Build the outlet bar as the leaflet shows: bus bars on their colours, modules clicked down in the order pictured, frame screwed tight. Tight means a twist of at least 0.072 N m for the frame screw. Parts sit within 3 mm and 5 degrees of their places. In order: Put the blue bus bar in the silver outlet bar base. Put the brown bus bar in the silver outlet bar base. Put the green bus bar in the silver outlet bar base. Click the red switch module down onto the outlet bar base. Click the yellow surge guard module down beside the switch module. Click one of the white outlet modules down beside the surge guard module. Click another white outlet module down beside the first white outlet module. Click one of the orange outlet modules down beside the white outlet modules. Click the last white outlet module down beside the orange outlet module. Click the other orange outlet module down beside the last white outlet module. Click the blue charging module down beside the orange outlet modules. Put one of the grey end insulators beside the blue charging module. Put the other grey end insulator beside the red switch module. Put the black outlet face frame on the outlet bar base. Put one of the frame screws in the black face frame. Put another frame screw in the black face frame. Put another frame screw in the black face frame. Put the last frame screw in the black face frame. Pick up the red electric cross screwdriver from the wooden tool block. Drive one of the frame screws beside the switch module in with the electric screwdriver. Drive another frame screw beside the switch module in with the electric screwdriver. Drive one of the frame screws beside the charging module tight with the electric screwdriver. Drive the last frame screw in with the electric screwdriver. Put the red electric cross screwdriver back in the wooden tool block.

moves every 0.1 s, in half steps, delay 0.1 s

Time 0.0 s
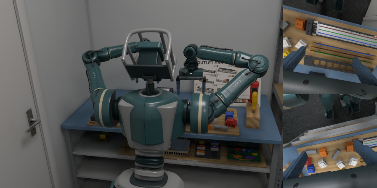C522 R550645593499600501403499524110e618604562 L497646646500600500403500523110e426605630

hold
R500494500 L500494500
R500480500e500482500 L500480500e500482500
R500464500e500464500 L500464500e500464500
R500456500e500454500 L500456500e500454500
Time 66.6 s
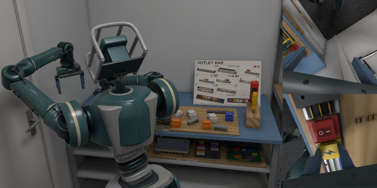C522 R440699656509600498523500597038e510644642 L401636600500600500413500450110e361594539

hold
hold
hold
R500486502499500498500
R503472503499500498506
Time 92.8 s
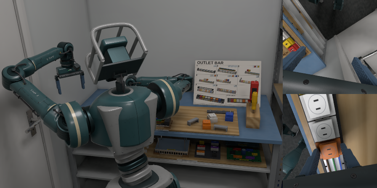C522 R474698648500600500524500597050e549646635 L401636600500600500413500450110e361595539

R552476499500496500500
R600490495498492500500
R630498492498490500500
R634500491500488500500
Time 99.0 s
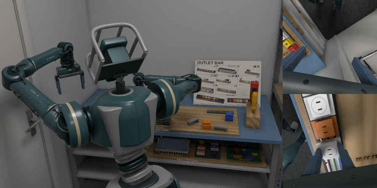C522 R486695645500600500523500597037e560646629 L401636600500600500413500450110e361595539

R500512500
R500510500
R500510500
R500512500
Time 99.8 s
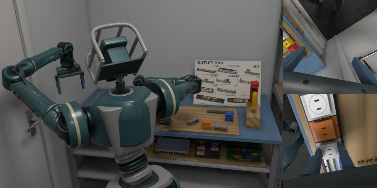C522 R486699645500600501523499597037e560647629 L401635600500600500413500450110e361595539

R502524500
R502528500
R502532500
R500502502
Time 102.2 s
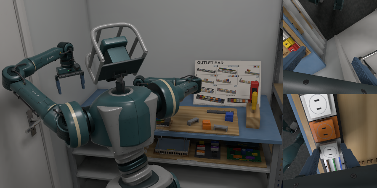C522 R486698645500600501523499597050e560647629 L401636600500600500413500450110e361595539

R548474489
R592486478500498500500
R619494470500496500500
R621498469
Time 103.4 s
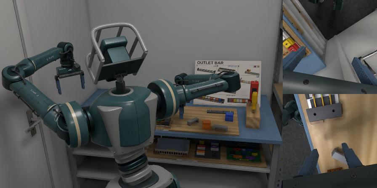C522 R550694629499600500518500598056e594623566 L401636600500600500413500450110e361595539

R605504475
R592508480500498500500
R574516484
R557518486
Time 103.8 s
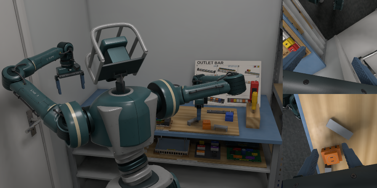C522 R571695624499600500517500599056e593621553 L401636600500600500413500450110e361595539

R533512492
hold
hold
hold
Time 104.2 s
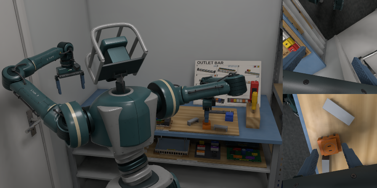C522 R577697623499600500516500599056e592620551 L401636600500600500413500450110e361595539

hold
R500518500
R502534500500500500460e504512509
R502528500500500500460
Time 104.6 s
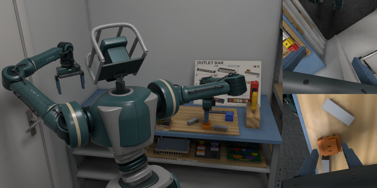C522 R577700623500600500516500599056e593621552 L401636600500600500413500450110e361595539

R502510500500500500460
R500500498500500498460
R500500500500500498462
R500500500500500500500
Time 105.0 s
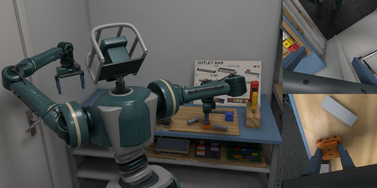C522 R578702623500600500516499599037e593622553 L401636600500600500413500450110e361595539

R500492500
R500456500
R493420502
R454424511e498490508
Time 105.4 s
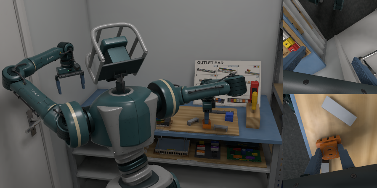C522 R578696623500600501517499599037e592620551 L401636600500600500413500450110e361595539

R408452522498502500500e507502545
R381478530e511510577
R374492532500504500500e509514593
R373500530500504500500e504522608
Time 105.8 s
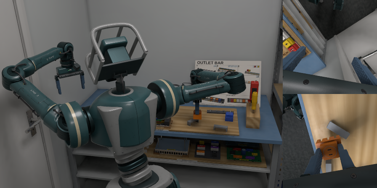C522 R558687628501600500518500598037e594621564 L401635600500600500413500450110e361595539

R373502530500504502500e494532620
R374502532500504502500
R374500532500504500500
R377500531500504500500
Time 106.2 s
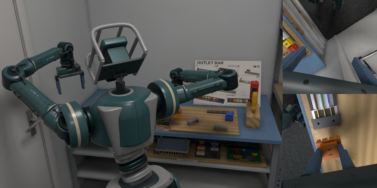C522 R535687633500600500520500598037e592627584 L401636600500600500413500450110e361595539

R381502530502504500500
R390508528502504500500
R405516523
R427526519
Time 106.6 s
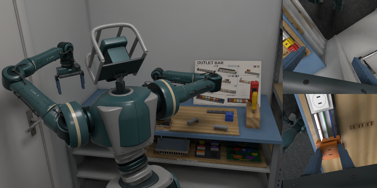C522 R507688640501600500524500597037e576642616 L401636600500600500413500450110e361595539

R450534512
R474524506
R491508502
hold
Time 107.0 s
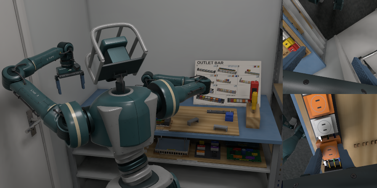C522 R498693642501600500524500597037e570646621 L401636600500600500413500450110e361595539

R500500500
hold
R498504500
R494508499
R494510499
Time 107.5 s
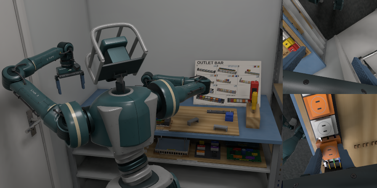C522 R498694642500600500524500597037e570646621 L401636600500600500413500450110e361595539

R496510499
R500510500
R500512500
R500512500
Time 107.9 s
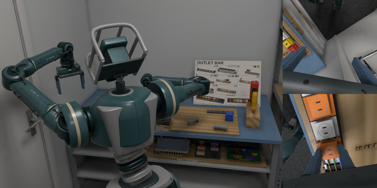C522 R497696642500600500524500597037e570647622 L401636600500600500413500450110e361595539

R500512500
R500510500
R500510500
R500512500e504494499
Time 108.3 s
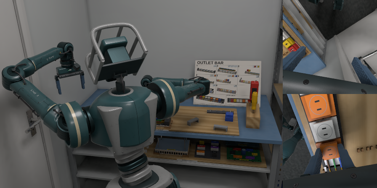C522 R497699642500600500524499597037e570648622 L401636600500600500413500450110e361595539

R500512500
R500518500
R500522500
R500526500
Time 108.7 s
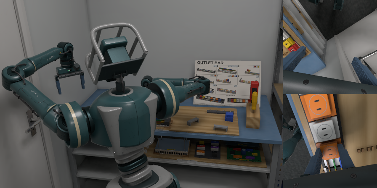C522 R497699642500600501524499597037e570647621 L401635600500600500413500450110e361595539

R500530500
R500502502
hold
hold
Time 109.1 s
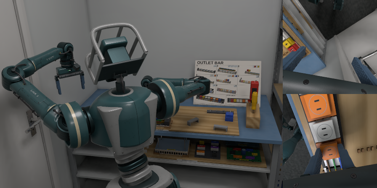C522 R497699642500600501524499597037e570647621 L401636600500600500413500450110e361595539

hold
hold
hold
R500500500500500500500
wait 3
R500500502500500500513
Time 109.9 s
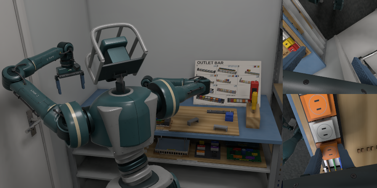C522 R497699642500600501524499597037e570647621 L401636600500600500413500450110e361595539

hold
hold
hold
R500498498
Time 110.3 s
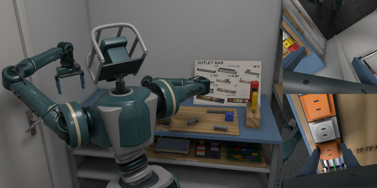C522 R497699643500600501524499597050e570647621 L401636600500600500413500450110e361595539

R500484498
R508470500498500500506
R547472502498502500500
R593486501
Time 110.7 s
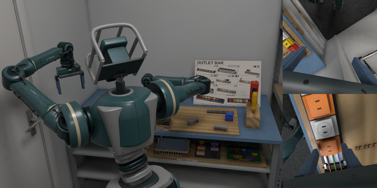C522 R501694643500600500524500597056e573645619 L401636600500600500413500450110e361595539

R618496499500502500500
R622498500
R622498500500502500500
R622498500
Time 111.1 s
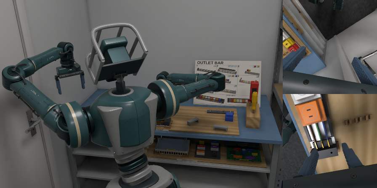C522 R523694643500600500525500597056e585636604 L401636600500600500413500450110e361595539

R622500500500502500500e532454407
R621500502500502500500e521462417
R621500502500502500500e515470425
R624500500500502498500e508474436
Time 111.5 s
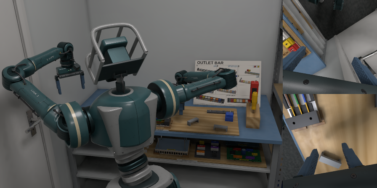C522 R552694643500600500527500596056e593624580 L401636600500600500413500450110e361595539

R623500502e506480446
R623500502500502500500e503486457
R621500502500502500500e502492468
R622500500500502498500e502500476
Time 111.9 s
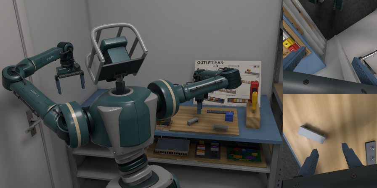C522 R578694643499600500528500596056e593620571 L401636600500600500413500450110e361595539

R620500499500502498500
R615500500
R605504502500502500500
R590510502
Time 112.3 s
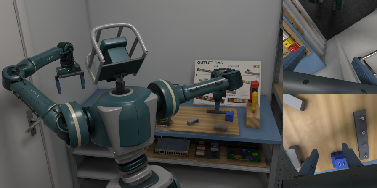C522 R602694643499600500529500596056e594621569 L401636600500600500413500450110e361595539

R574516500
R558518500500500498500
R533512500
hold
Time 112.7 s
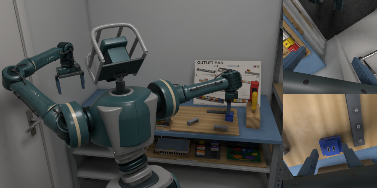C522 R614697643499600500530500596056e594623572 L401636600500600500413500450110e361595539

hold
hold
R500520502
R501536502500500500460
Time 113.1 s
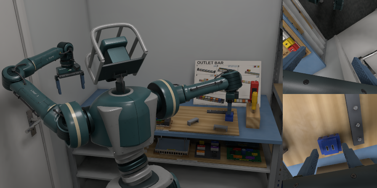C522 R614698643500600500530500596056e594623572 L401636600500600500413500450110e361595539

R500528502500500500460
R500508502500500500460
R500500500500500500460
R500500500500500500462
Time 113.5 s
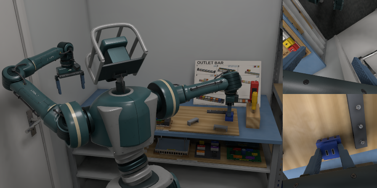C522 R615702643500600500529500596037e594624574 L401636600500600500413500450110e361595539

hold
R500492500
R500456500e501498488
R492420500
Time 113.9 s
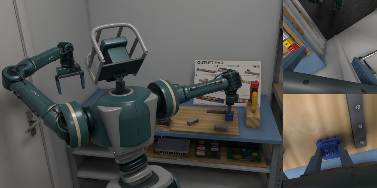C522 R615698643500600500529500596037e594624573 L401636600500600500413500450110e361595539

R453422498
R408452495
R382478495498498500500
R374492493e499492489
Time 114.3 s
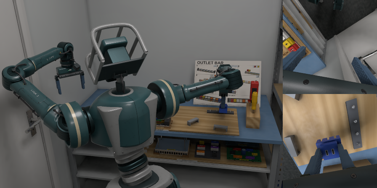C522 R599687643501600500529500596037e593619568 L401636600500600500413500450110e361595539

R372500492500498502500e500500498
R371502494e499502510
R371502494500496502500e498500522
R371502494e499508535
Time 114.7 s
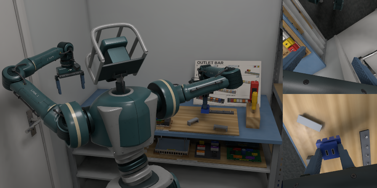C522 R572687641501600500527500596037e593619569 L401636600500600500413500450110e361595539

R373502495
R373502495500498502500
R374502493
R374500493500498500500
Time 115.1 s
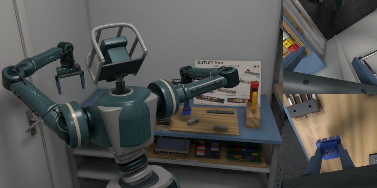C522 R545687640500600500526500597037e592622581 L401636600500600500413500450110e361595539

R377500496500498500500
R382502495
R394508496500498502500
R409516500
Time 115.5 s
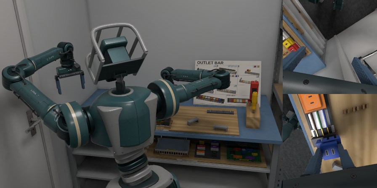C522 R521687639500600500525500597037e586633601 L401636600500600500413500450110e361595539

R431528503500498500500
R450534504
R473524501
hold
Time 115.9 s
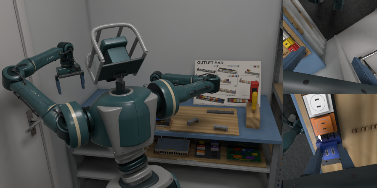C522 R509693640501600500524500597037e579641612 L401636600500600500413500450110e361595539

hold
hold
hold
R498504501
R496508501
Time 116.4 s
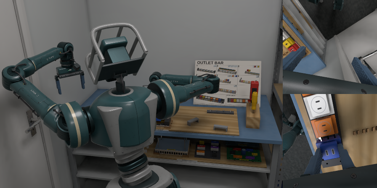C522 R509693640500600500524500597037e579641612 L401636600500600500413500450110e361595539

R496510499
R498512500
R498512500
R500512500
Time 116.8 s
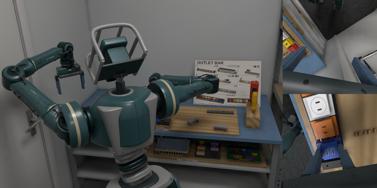C522 R509696640500600500524500597037e579642612 L401636600500600500413500450110e361595539

R500510500
R500510500
R500512500
R500512500
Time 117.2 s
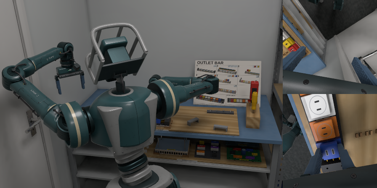C522 R509698640500600500524500597037e579642612 L401636600500600500413500450110e361595539

R500512500
R502514500
R502518500
R502524500
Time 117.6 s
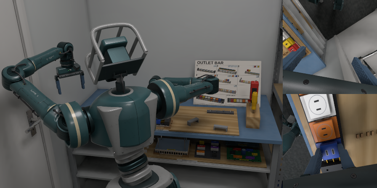C522 R509699640500600500524500597037e579642612 L401635600500600500413500450110e361595539

R502526500
R501502502500500500500
hold
hold
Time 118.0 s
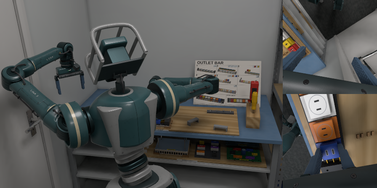C522 R508699640500600500524500597037e579642612 L401636600500600500413500450110e361595539

hold
hold
hold
R500500500
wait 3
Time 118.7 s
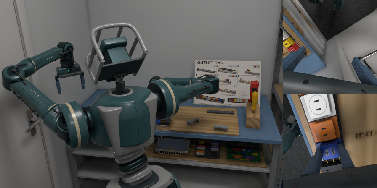C522 R508699640500600500524500597037e579642612 L401636600500600500413500450110e361595539

R500500500500500500513
hold
hold
hold
hold
